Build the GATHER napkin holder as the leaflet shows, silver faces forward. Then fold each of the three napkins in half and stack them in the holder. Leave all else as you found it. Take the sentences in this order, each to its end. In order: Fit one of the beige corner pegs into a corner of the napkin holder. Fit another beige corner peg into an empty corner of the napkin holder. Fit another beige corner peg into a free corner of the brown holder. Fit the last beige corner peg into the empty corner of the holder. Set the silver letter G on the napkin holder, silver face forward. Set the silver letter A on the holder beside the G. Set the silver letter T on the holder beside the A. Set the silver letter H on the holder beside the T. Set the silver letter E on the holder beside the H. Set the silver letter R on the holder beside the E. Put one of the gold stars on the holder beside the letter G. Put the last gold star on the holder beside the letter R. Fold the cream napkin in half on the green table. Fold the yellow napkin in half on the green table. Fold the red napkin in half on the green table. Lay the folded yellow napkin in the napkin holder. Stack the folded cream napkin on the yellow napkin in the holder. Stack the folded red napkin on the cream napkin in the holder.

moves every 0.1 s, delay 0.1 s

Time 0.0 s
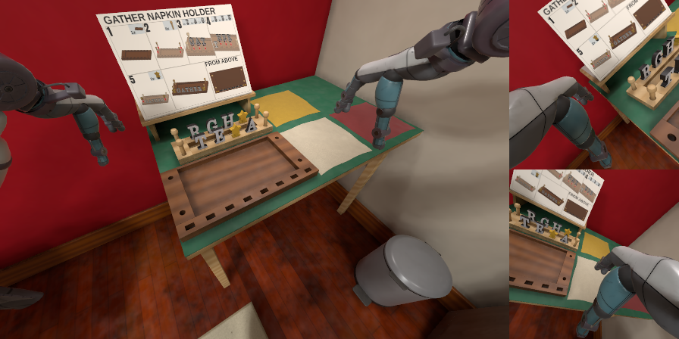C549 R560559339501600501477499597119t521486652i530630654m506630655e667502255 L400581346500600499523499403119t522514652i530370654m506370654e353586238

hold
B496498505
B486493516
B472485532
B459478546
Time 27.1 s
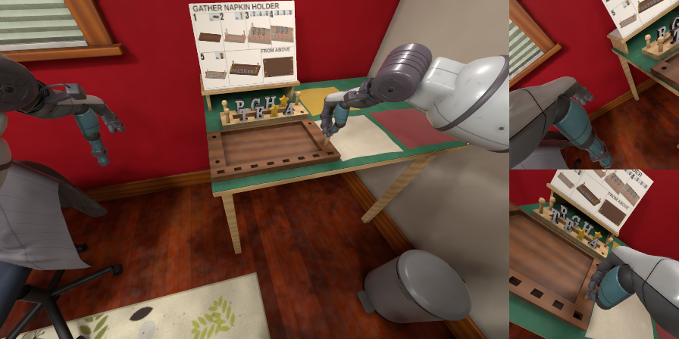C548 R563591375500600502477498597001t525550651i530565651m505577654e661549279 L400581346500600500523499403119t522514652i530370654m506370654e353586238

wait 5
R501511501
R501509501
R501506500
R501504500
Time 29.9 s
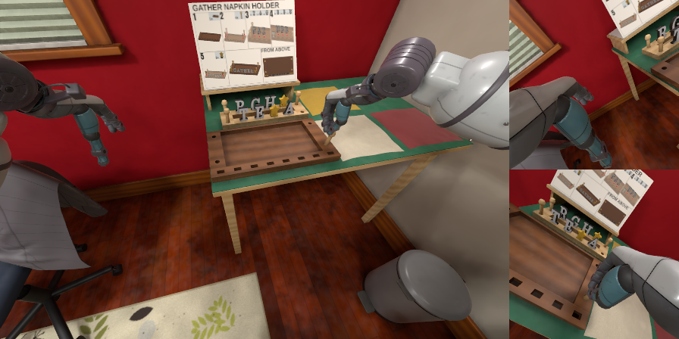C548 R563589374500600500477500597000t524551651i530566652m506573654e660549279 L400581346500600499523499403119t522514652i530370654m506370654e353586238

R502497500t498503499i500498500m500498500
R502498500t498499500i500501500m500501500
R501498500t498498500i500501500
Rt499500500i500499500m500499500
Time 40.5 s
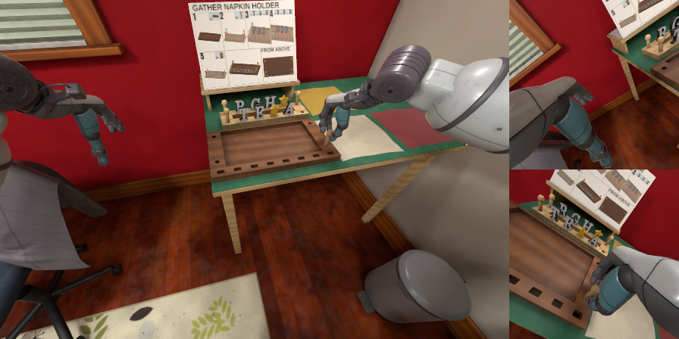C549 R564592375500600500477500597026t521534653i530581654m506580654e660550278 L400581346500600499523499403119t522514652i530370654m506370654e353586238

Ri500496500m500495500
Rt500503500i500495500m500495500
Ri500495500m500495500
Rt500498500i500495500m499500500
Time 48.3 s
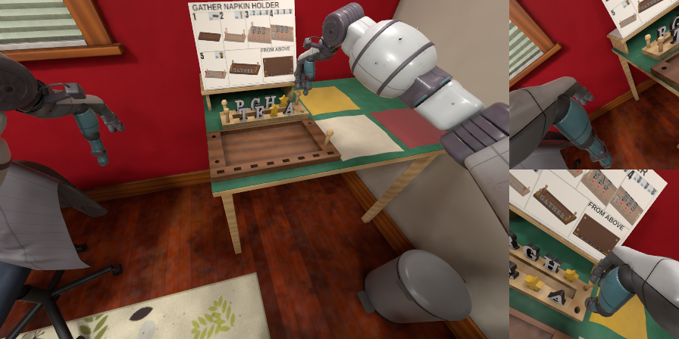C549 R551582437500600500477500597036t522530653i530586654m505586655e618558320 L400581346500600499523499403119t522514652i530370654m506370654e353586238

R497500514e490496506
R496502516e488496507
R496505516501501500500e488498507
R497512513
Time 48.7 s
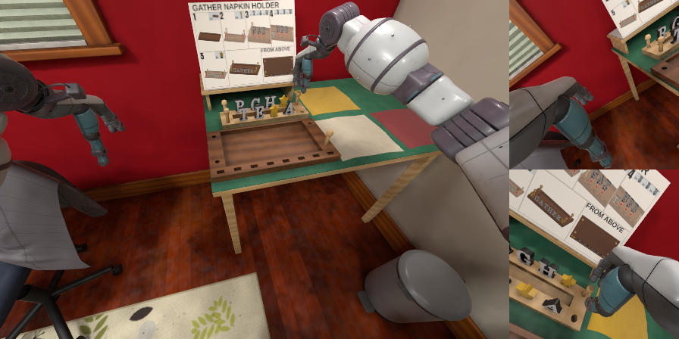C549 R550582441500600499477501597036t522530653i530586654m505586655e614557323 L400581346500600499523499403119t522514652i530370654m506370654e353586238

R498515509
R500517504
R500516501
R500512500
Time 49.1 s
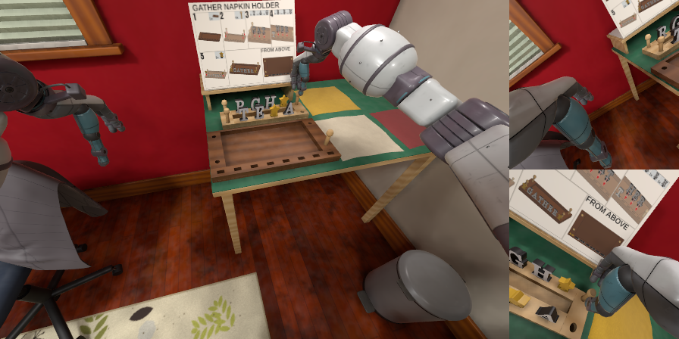C549 R549588446500600500477500597036t522530653i530586654m505586655e611559325 L400581346500600499523499403119t522514652i530370654m506370654e353586238

R500509499
R500505499
R500503500
hold
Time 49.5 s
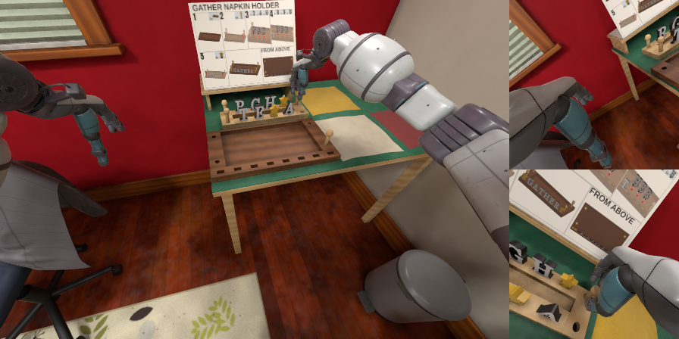C549 R549592446500600500477500597036t522530653i530586654m505586655e611561324 L400581346500600499523499403119t522514652i530370654m506370654e353586238

hold
Rt500501500i499499500m500498500
Rt500504500i499495500m500495500
Rm500495500
Rt500504500i500495500m500494500
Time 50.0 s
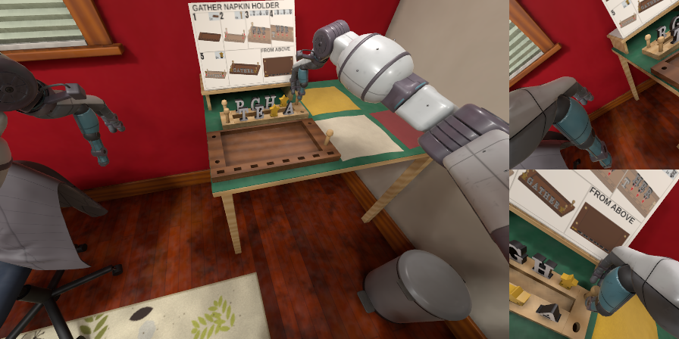C549 R549592446500600500477500597033t522531653i530584655m505584655e611561324 L400581346500600499523499403119t522514652i530370654m506370654e353586238

Rt500503500i500495500m500494500
Rt499503500i500495500m500494500
Rt499503500i500495500m500494500
Rt500504500i500495500m500494500
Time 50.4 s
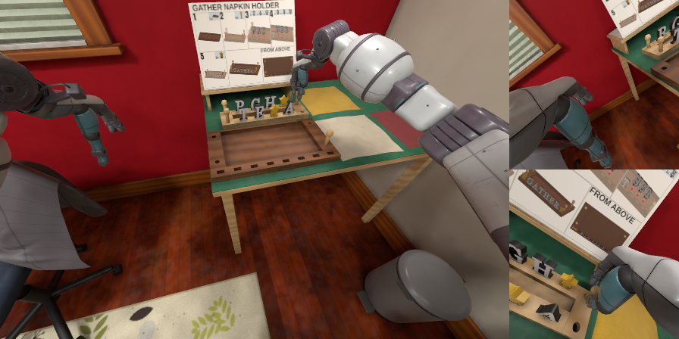C549 R549592446500600500477500597020t521536653i529577655m505575655e611561324 L400581346500600499523499403119t522514652i530370654m506370654e353586238

Rt500501500i500495500m500499499
Rt500499500i500495500
Rt500502500i500499500m501498500
Rt500506499i500499499m501496500
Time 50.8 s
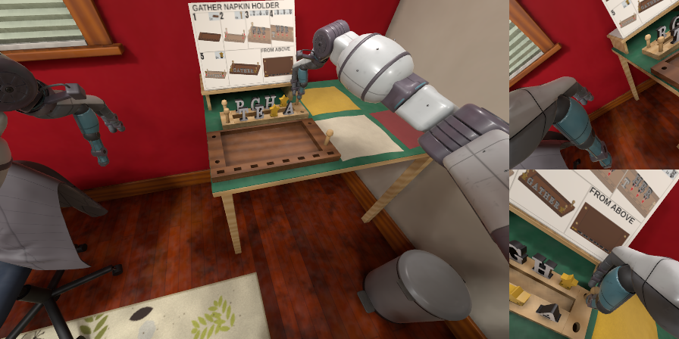C549 R549592446500600500477500597017t521535653i530572655m505574654e611561324 L400581346500600499523499403119t522514652i530370654m506370654e353586238

Rt501509498i500498498m500496499
hold
Rt500508498i500496499m500495498
hold
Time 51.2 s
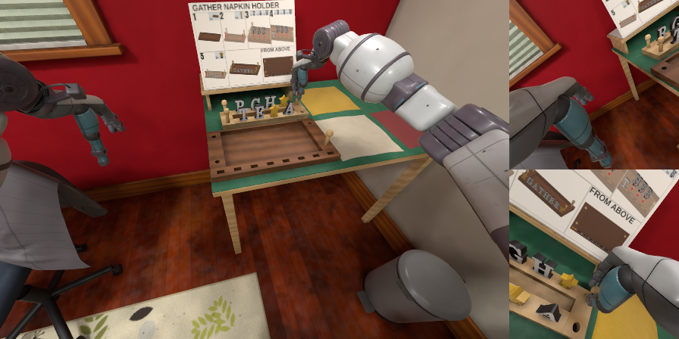C549 R549592446500600500477500597014t522538653i530572654m505573655e611561324 L400581346500600499523499403119t522514652i530370654m506370654e353586238

hold
R500494500
R500488500t500508498i500496499
R500481499
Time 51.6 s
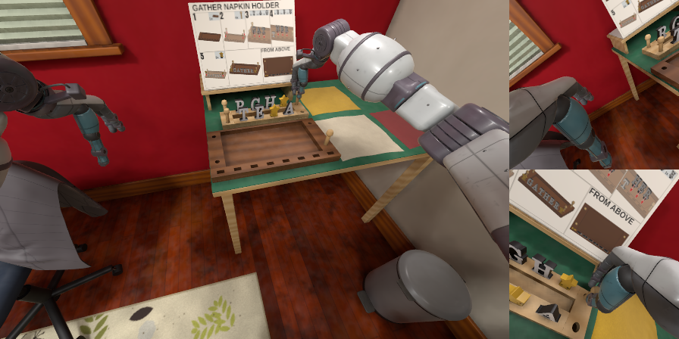C549 R549591446500600500477500597014t522538653i530572654m505573655e611561324 L400581346500600499523499403119t522514652i530370654m506370654e353586238

R500479497
R502480490t500509498
R504485481
R507492472m501495498e525498486
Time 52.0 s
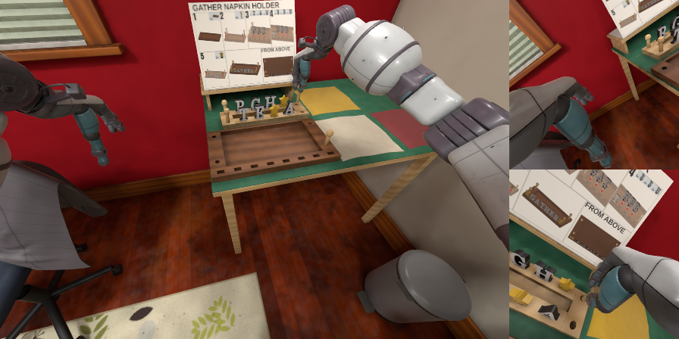C549 R549583443500600500477500597014t522538653i530571654m505573655e612558324 L400581346500600499523499403119t522514652i530370654m506370654e353586238

R507497468t500510498i500495499m501494498e529500482
R508500465e529500481
R507501464i499495498
R507500464
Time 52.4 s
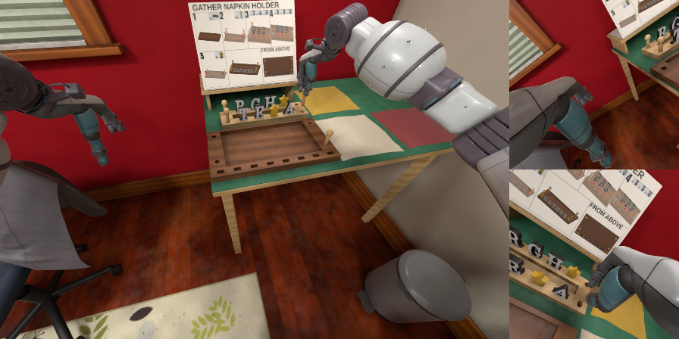C549 R552582430501600501478499597014t522538653i530571655m506573655e623558317 L400581346500600499523499403119t522514652i530370654m506370654e353586238

R507501465
R507501467
R507500470
R506502473
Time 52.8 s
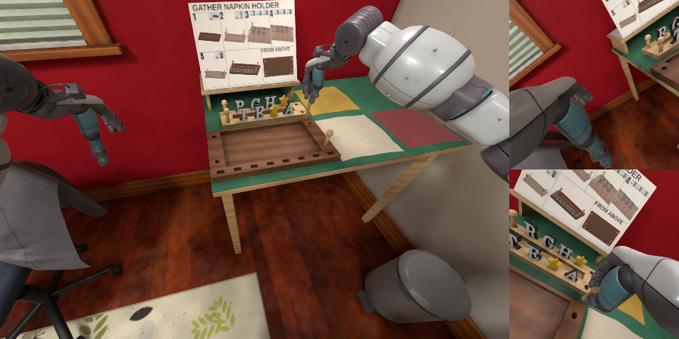C549 R554582418500600501478499597014t522538653i529571654m506573655e634559309 L400581346500600499523499403119t522514652i530370654m506370654e353586238

R505504478
R503508486
R501510494
R500508498
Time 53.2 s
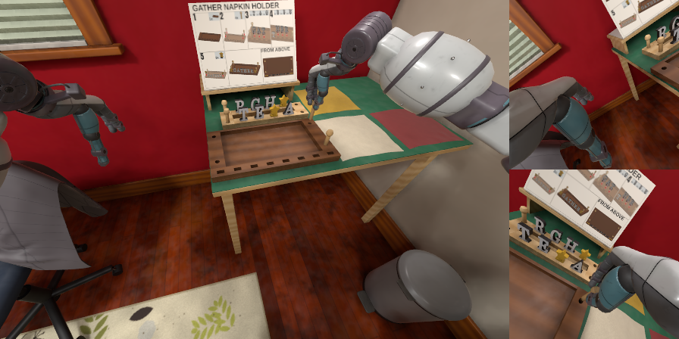C548 R556584408500600501478499597014t522538653i529571654m506573655e640559303 L400581346500600499523499403119t522514652i530370654m506370654e353586238

hold
R500500500
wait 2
R500501501
R500502501
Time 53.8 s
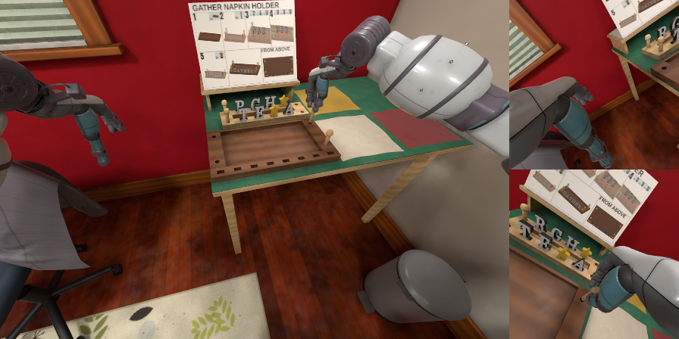C548 R556585408500600500477500597014t522538653i529571654m506573655e640559303 L400581346500600499523499403119t522514652i530370654m506370654e353586238

R500503501499500499500
R500503502499500498500
R500503502e499497502
R500503501
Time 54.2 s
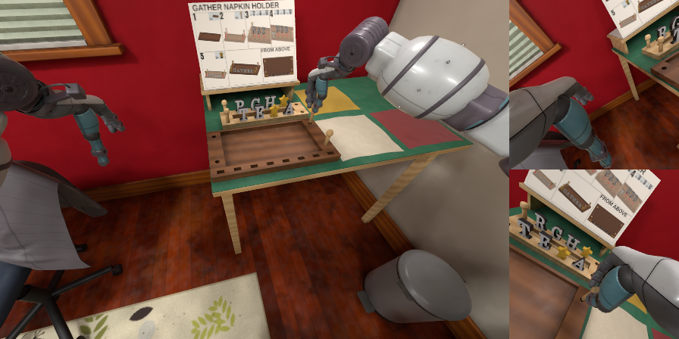C549 R556586408501600499477501597014t522538653i529571654m506573655e639559303 L400581346500600499523499403119t522514652i530370654m506370654e353586238

R501503500
R500503500
R500503500
R500503500
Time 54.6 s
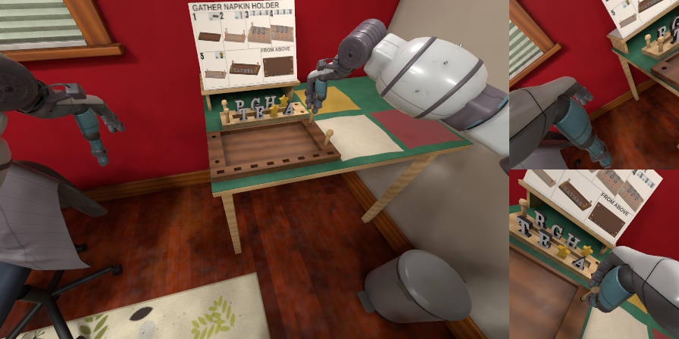C549 R556587409502600499477501597014t522538653i529571654m506573655e640559303 L400581346500600499523499403119t522514652i530370654m506370654e353586238

R500503500
R500504500
R500504500
R500503500
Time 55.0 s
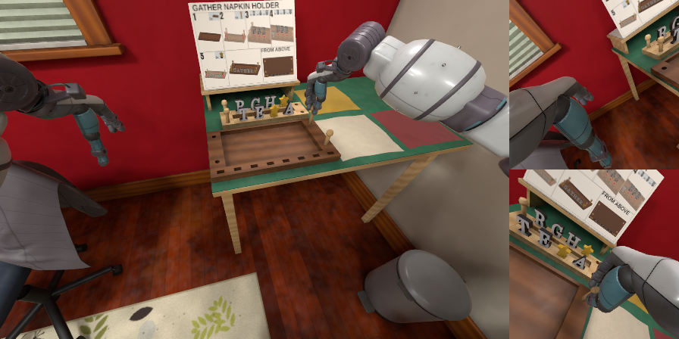C549 R556589409502600499477501597014t522538653i529571654m506573655e640559303 L400581346500600499523499403119t522514652i530370654m506370654e353586238

R500503500
R500503500
R500503500
R500503500
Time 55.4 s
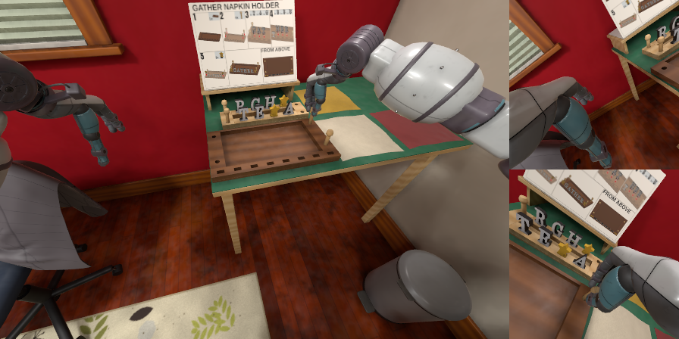C549 R556590409502600499477501597014t522538653i529571654m506573655e640560303 L400581346500600499523499403119t522514652i530370654m506370654e353586238

R500503500
R500503500t499510497i500496499m500494497
hold
hold
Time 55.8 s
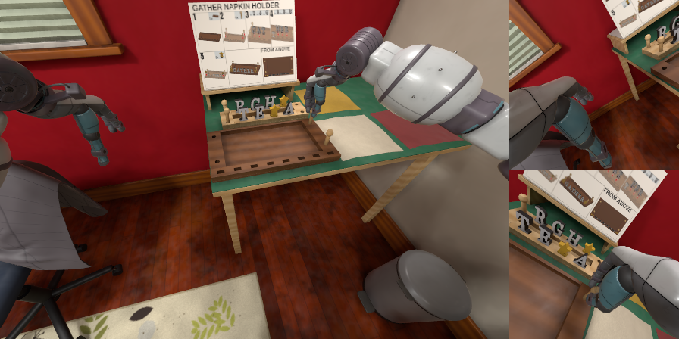C549 R556591409502600499477501597014t522538653i529571654m506573655e640560303 L400581346500600499523499403119t522514652i530370654m506370654e353586238

hold
R500502500t500515496i500492498m501492497
R500504500t501521494i500489496m501490496
R500507500t501521493
R500508500t501522493i499488495m501489495
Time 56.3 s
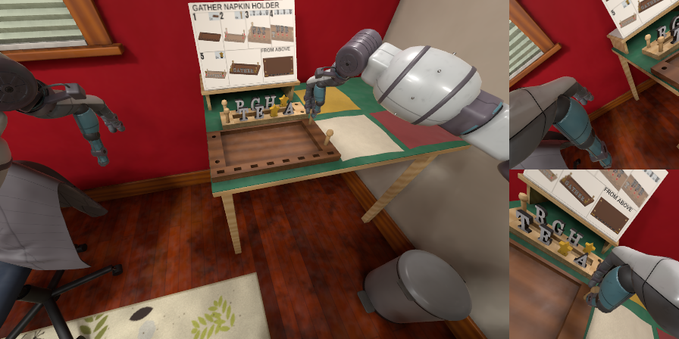C549 R556592409502600499477501597013t522538653i530571655m506573655e640561303 L400581346500600499523499403119t522514652i530370654m506370654e353586238

R500509500i499489496
hold
R501508500
hold
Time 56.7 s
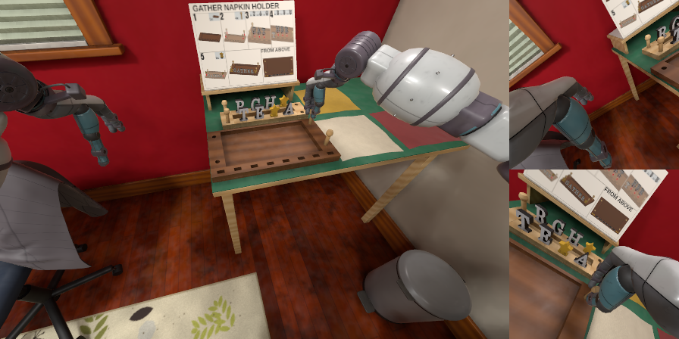C548 R556593409502600500477500597011t522539653i530570654m506572655e640561303 L400581346500600499523499403119t522514652i530370654m506370654e353586238

R501509500
hold
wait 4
R500507500
R500506500
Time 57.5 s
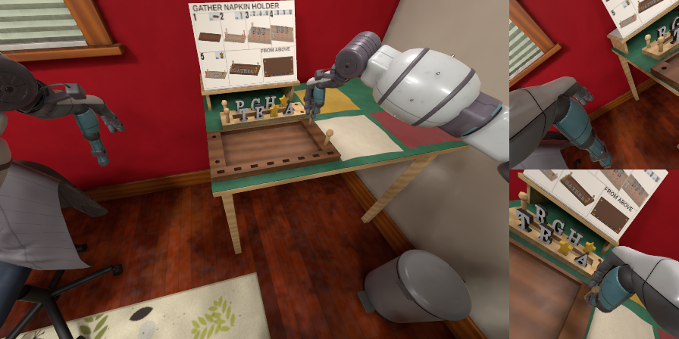C548 R556593409502600500477500597011t522539653i530569654m506572655e640561303 L400581346500600499523499403119t522514652i530370654m506370654e353586238

R500504500
R501503500
R501502500
R501501500
R500500500
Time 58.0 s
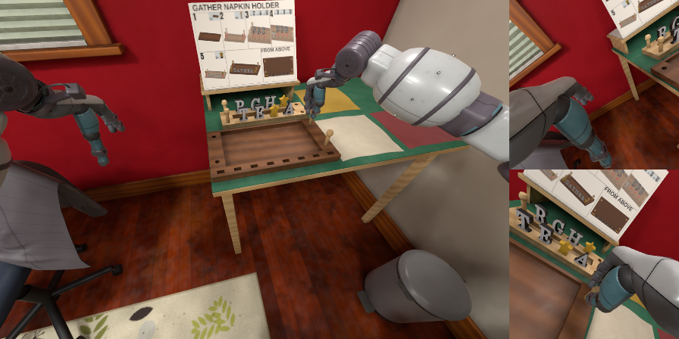C548 R556593409502600500477501597011t522539653i530569654m506572655e640561302 L400581346500600499523499403119t522514652i530370654m506370654e353586238

hold
R500500500
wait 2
R500499500
hold
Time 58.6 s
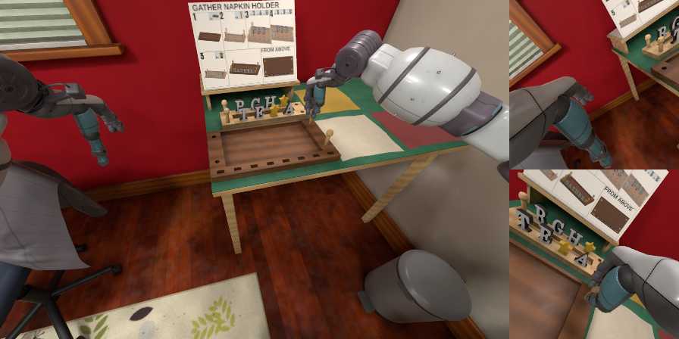C549 R556593409502600500477501597011t522539653i530569654m506572655e640561302 L400581346500600499523499403119t522514652i530370654m506370654e353586238

R500498500
hold
R500499500
hold
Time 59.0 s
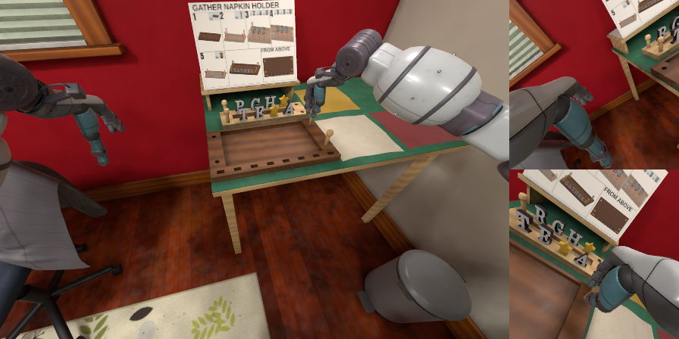C549 R556592409502600500477501597011t522539653i530569654m506572655e640561303 L400581346500600499523499403119t522514652i530370654m506370654e353586238

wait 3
R500501500
R499502500
R499503499
hold
hold
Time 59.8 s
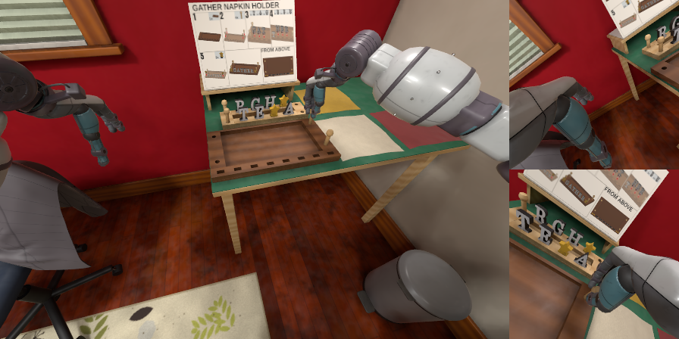C549 R556593409502600499477501597011t522539653i530569654m506572655e640561303 L400581346500600499523499403119t522514652i530370654m506370654e353586238

hold
R500501500
hold
Rt500522493i499491497m501489495
hold
Rt500516495i500493497m500491496
Rt500505499i500497499m500497499
Rt500499500i500501500m501500500
Rm501501500
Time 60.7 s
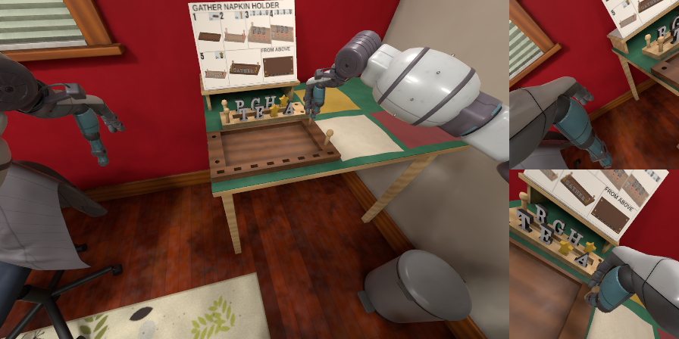C548 R556593409502600500477501597012t522539653i530569654m505573655e640561303 L400581346500600499523499403119t522514652i530370654m506370654e353586238

Rt500500499i500501500
Rt500500499i500501500m500501500
Rt500498500i500503500m500503500
Rt500494500i500510500m500509499
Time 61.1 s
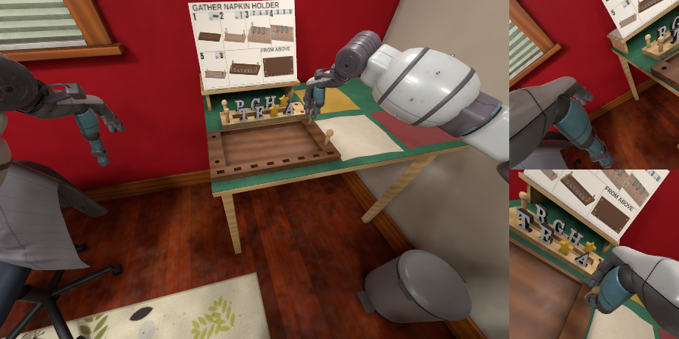C549 R556593408502600499477501597016t522537653i530571654m506575655e640561302 L400581346500600499523499403119t522514652i530370654m506370654e353586238

Rt499491500i500513500m500512499
Ri500511500m500509499
Rt500497500m500504500
Rt500501500
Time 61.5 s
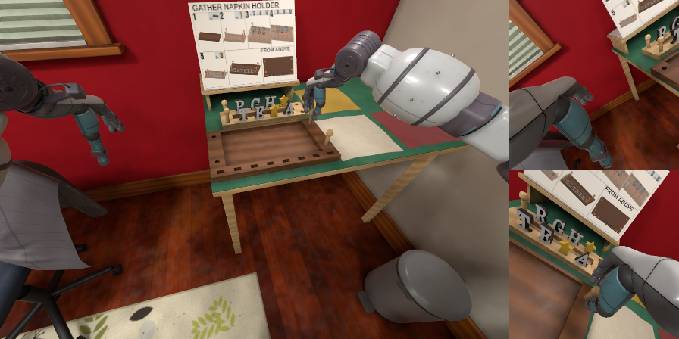C549 R556593408502600499477501597036t521529653i530584654m506586654e640561303 L400581346500600499523499403119t522514652i530370654m506370654e353586238

hold
hold
Rm500499500
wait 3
R500494500
R500487500
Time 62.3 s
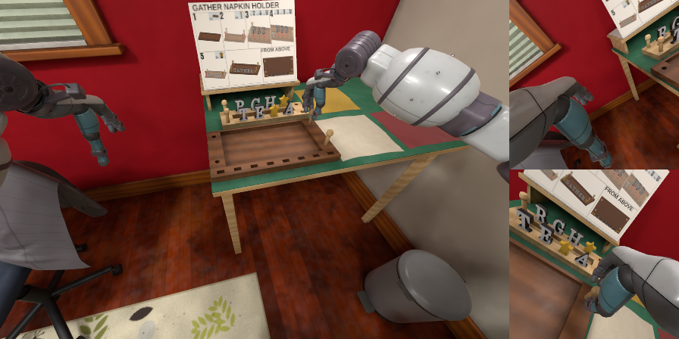C549 R556593408502600499477501597036t522530653i530586654m506586654e640561303 L400581346500600499523499403119t522514652i530370654m506370654e353586238

R500480500
R498478500
R491478500
R482481501
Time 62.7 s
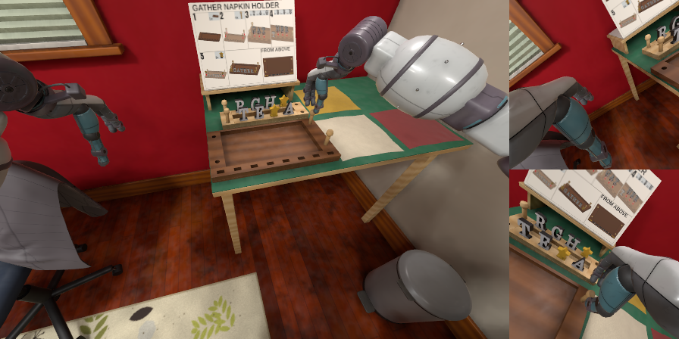C548 R556585408502600500477501597036t522530653i530586654m506586654e639559304 L400581346500600499523499403119t522514652i530370654m506370654e353586238

R473488501
R466494501e481500517
R462499501e479500518
R460499502
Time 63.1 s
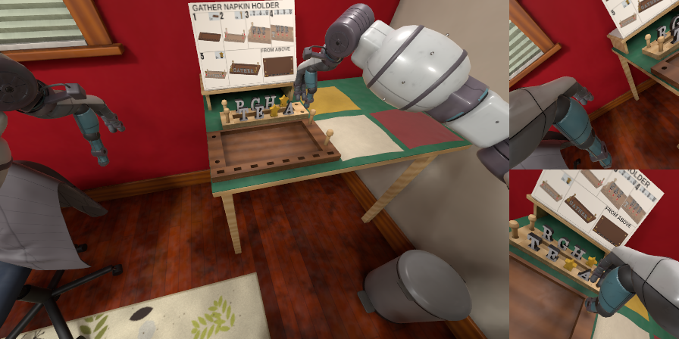C549 R544581409502600499478501597036t522530653i530586654m506586654e633559310 L400581346500600499523499403119t522514652i530370654m506370654e353586238

R457500501
R455500501501499501500
R454499501
R454500500
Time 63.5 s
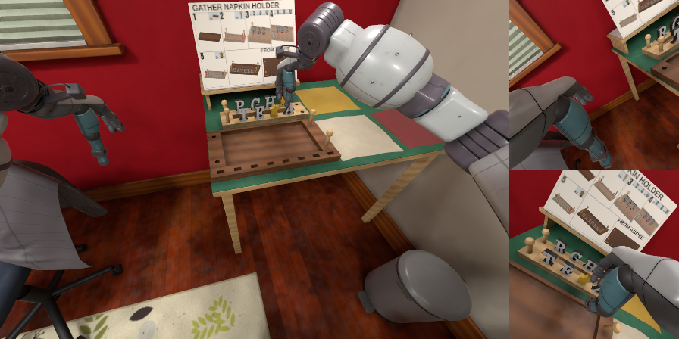C549 R526581409501600500477500597036t522530653i530586654m506586654e622561318 L400581346500600499523499403119t522514652i530370654m506370654e353586238

R453499501e466501519
R454500501e466499518
R455499501e466499517
R455500500e465501516
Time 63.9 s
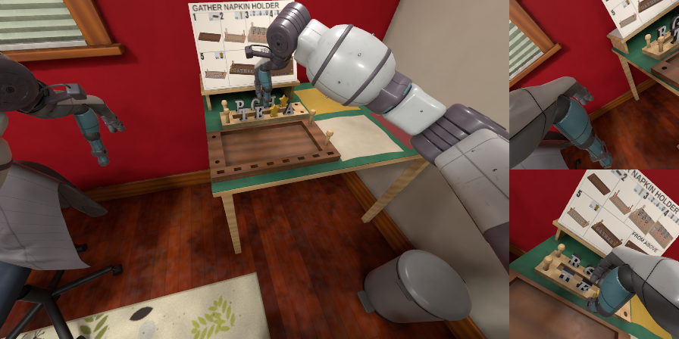C549 R507580410501600500477500597036t522530653i530586654m506586654e608562326 L400581346500600499523499403119t522514652i530370654m506370654e353586238

R457499501e465501514
R458499501e466500512
R461499501e468499511
R463500501e470499509
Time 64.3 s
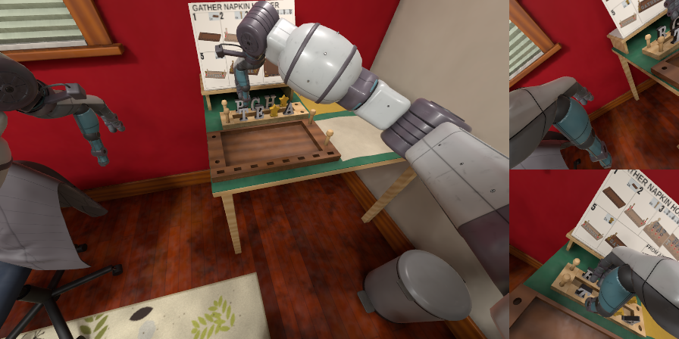C549 R489580410501600500477500597036t522530653i530586654m506586654e593562332 L400581346500600499523499403119t522514652i530370654m506370654e353586238

R466501501500500501500e472498508
R469502501
R476508500
R484513500
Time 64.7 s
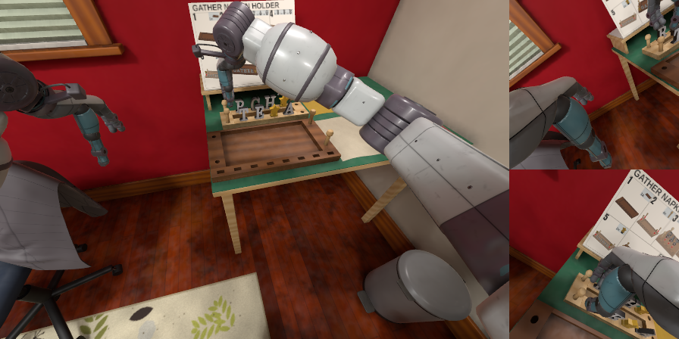C549 R476581411500600499477501597036t522530653i530586654m506586654e581561335 L400581346500600499523499403119t522514652i530370654m506370654e353586238

R492516500
R497515500
R500509500
hold
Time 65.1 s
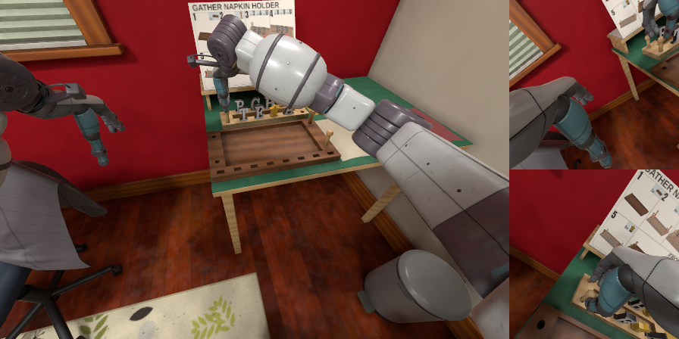C549 R472587411500600500477500597036t522530653i530586654m506586654e577564335 L400581346500600499523499403119t522514652i530370654m506370654e353586238

hold
hold
R500503500
R500505500
R500507500
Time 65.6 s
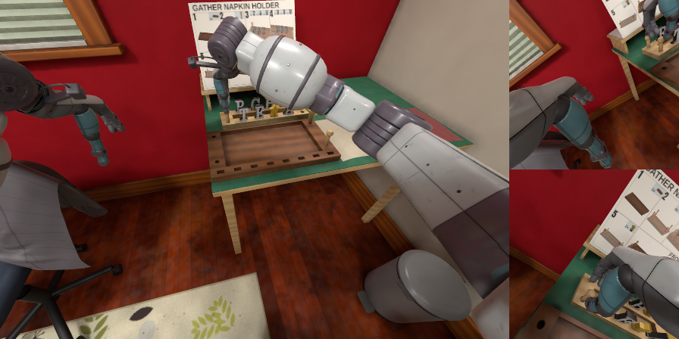C549 R472587411500600500477500597036t522530653i530586654m506586654e578565335 L400581346500600499523499403119t522514652i530370654m506370654e353586238

R499508500
R499509500
R499508500
R500507500
